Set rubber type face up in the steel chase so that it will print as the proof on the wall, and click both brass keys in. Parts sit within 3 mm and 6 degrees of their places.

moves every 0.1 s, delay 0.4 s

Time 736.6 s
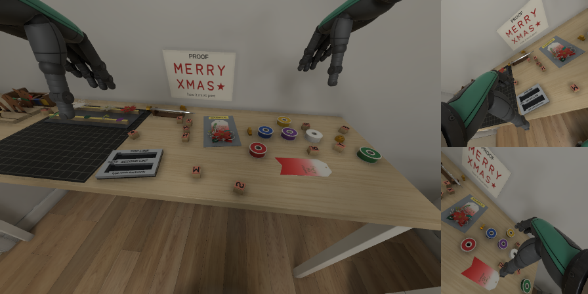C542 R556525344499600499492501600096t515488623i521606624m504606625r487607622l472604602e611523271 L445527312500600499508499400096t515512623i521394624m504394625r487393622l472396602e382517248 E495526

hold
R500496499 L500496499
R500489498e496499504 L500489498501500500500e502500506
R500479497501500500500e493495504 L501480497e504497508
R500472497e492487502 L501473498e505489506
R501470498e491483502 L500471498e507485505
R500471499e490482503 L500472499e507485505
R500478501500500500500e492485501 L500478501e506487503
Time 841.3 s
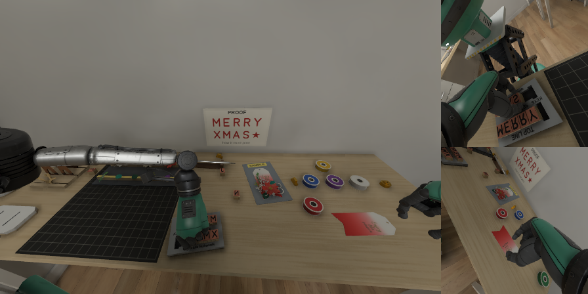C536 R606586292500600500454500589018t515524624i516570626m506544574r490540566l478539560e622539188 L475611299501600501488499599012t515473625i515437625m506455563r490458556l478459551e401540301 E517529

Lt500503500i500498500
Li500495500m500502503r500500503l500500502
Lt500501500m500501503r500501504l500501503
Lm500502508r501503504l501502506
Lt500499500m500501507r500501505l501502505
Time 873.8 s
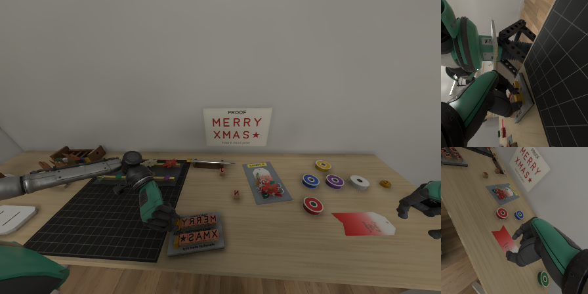C536 R606586292500600500454500589018t515524624i516570626m506544574r490540566l478539560e622539188 L462609310566575501489509599006t514468624i515438626m506455563r490457556l478458551e381546276 E517529

hold
hold
Lt502491497i502512496
hold
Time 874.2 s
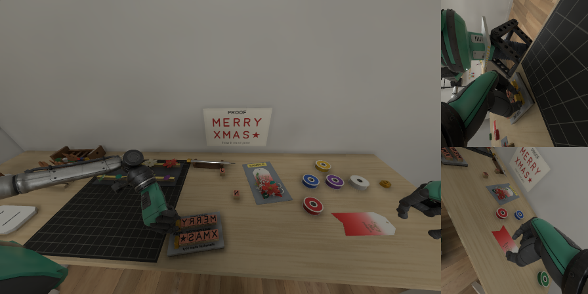C536 R606586292500600500454500589018t515524624i516570626m506544574r490540566l478539560e622539188 L462610310558581508489498599006t514468624i515438626m506455563r490457556l478458551e380545275 E517529

hold
L500501500
L500503500
L500505500
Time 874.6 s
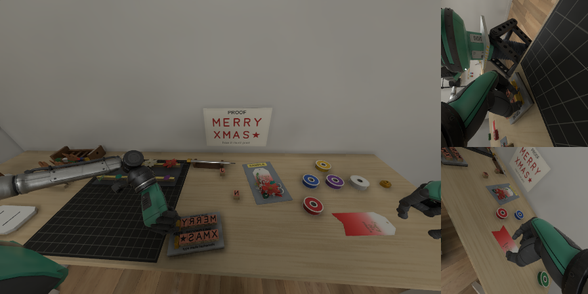C536 R606586292500600500454500589018t515524624i516570626m506544574r490540566l478539560e622539188 L462611310558581508489498599007t515468624i515438626m506455563r490457556l478458551e380545275 E517529

L500505500
L500505500
L500507501
Li502509497
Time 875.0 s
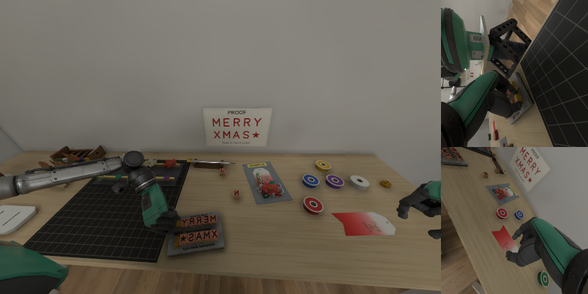C536 R606586292500600500454500589018t515524624i516570626m506544574r490540566l478539560e622539188 L463611310558581508489498599007t515469624i515439625m506455563r490457556l478458551e380545275 E517529

hold
L499504501
L499501501
L499500501
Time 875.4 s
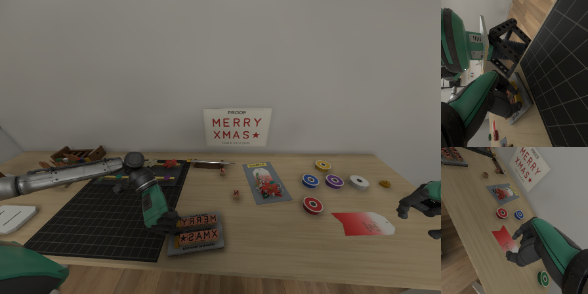C536 R606586292500600501454499589018t515524624i516570626m506544574r490540566l478539560e622539189 L463612310558581508489498599007t515469624i516439625m506455563r490457556l478458551e381545276 E517529

L500499500
L500499500
hold
hold
L499501500t501490498i501511497
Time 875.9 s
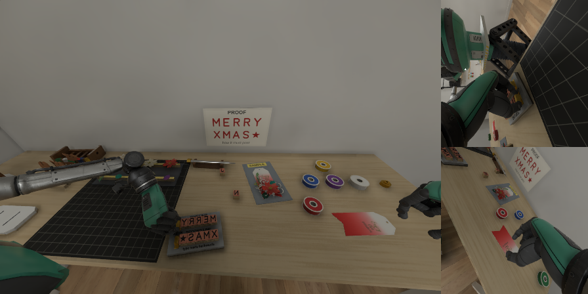C536 R606586292500600500454500589018t515524624i516570626m506544574r490540566l478539560e622539188 L463611310558581508489498599007t515469624i516438625m506455563r490457556l478458551e380545275 E517529

L499502500
L500504500
L500505500
L500507500
L500509500
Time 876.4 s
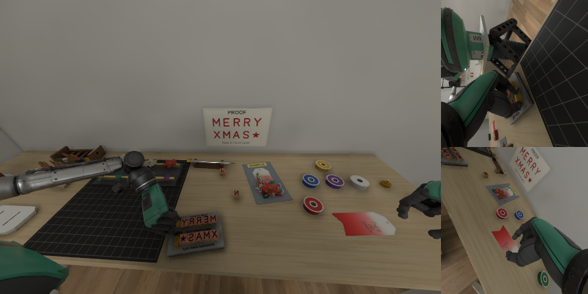C536 R606586292500600500454500589018t515524624i516570626m506544574r490540566l478539560e622539188 L463611310558581508489498599007t515469624i516438625m506455563r490457556l478458551e380545275 E517529

L500511501
L500512501
L499513501
L499512501
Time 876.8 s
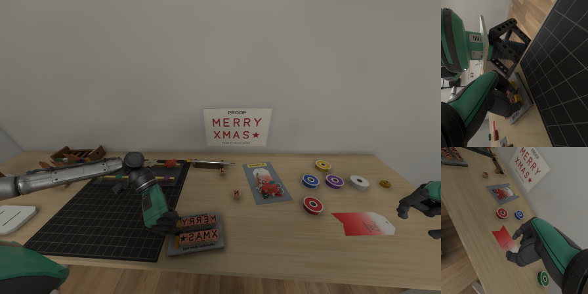C536 R606586292500600501454499589018t515524624i516570626m506544574r490540566l478539560e622539188 L463612310558581508489498599007t514469624i515439625m506455563r490457556l478458551e380545276 E517529

L500508501
L500503501
L500501501
L500499501
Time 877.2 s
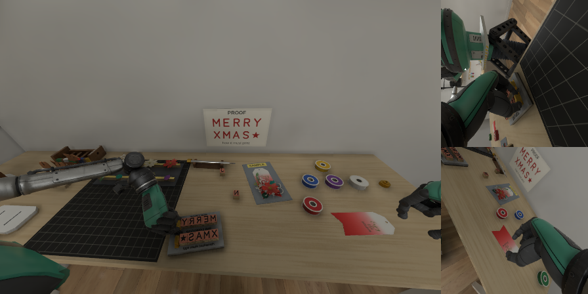C536 R606586292500600501454499589018t515524624i516570626m506544574r490540566l478539560e622539189 L463612310559580508489498599007t514469624i515439625m506455563r490457556l478458551e380545276 E517529

L500499500
L500499500
hold
hold
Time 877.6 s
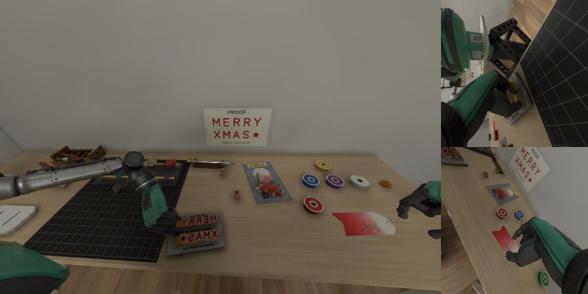C536 R606586292500600500454500589018t515524624i516570626m506544574r490540566l478539560e622539188 L463611310558581508489498599007t514469624i515439625m506455563r490457556l478458551e381545275 E517529

L500501500
L500502500
L500503500
L500505500
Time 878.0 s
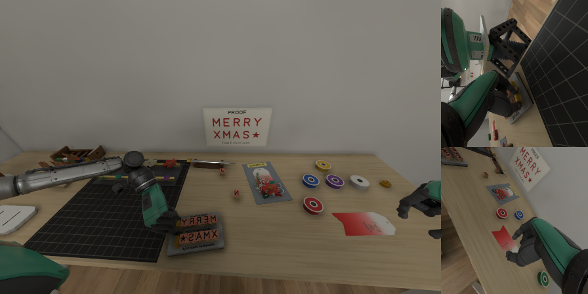C536 R606586292500600500454500589018t515524624i516570626m506544574r490540566l478539560e622539188 L463611310558581508489498599007t515469624i515439625m506455563r490457556l478458551e380545275 E517529

L500506500
L500508500
L500510500
L499511500500500501500
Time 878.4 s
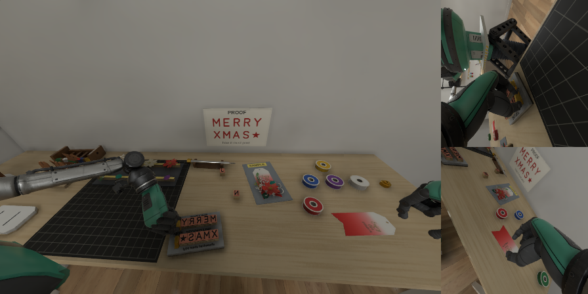C536 R606586292500600500454500589018t515524624i516570626m506544574r490540566l478539560e622539188 L463611310558581508489498599007t515469624i515439625m506455563r490457556l478458551e381545276 E517529

L499513500
L499515501
L499517501
L499518501
hold
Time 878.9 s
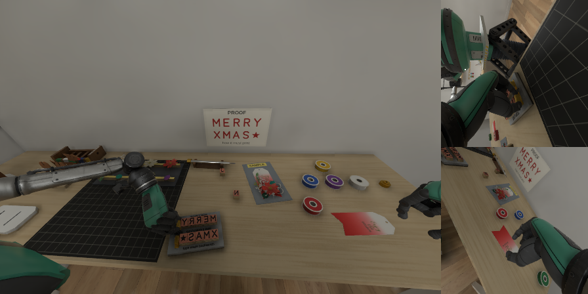C536 R606586292500600501454499589018t515524624i516570626m506544574r490540566l478539560e622539189 L463612310559581508489498599007t514469624i515439625m506455563r490457556l478458551e380545276 E517529

L499517501
L499511501
L499505501
L500501501
L500499500
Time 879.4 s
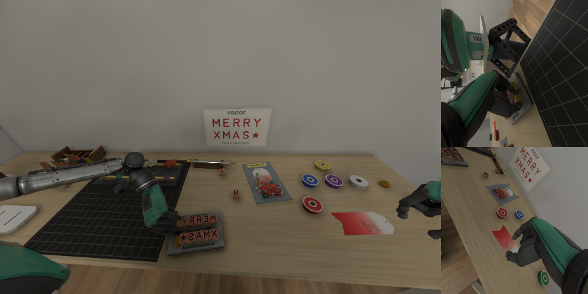C535 R606586293500600501454499589018t515524624i516570626m506544574r490540566l478539560e621539189 L462612310559580508489498599007t514470624i516440625m506455563r490457556l478458551e380546277 E517529

L500499500
L500499500
hold
hold
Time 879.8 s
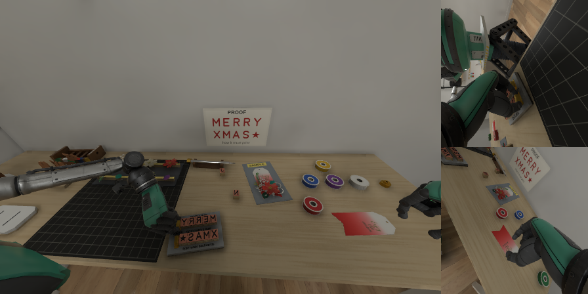C536 R606586292500600500454500589018t515524624i516570626m506544574r490540566l478539560e622539188 L462611310558581508489498599007t514469624i515439625m506455563r490457556l478458551e380545275 E517529

Lt500492498i501508498
Lt500497499i500503499
Lt500501500i500499500
Lt500502500i500499500
